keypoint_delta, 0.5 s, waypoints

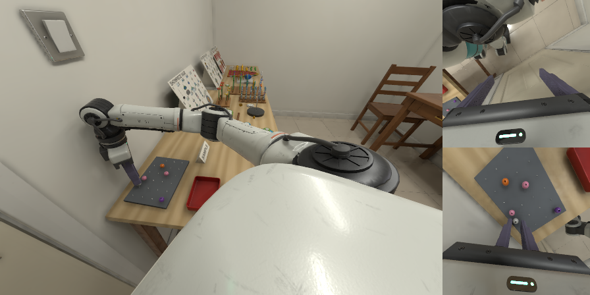R -311 436 354, 0 100 0, 56 0 -83, 24. L -251 196 -269, 0 100 0, -50 0 -87, 128. Base. Head -60 39. Camera 486, 0 63 77, 100 0 0

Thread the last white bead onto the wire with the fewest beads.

R499522501 L500500500 B500500500
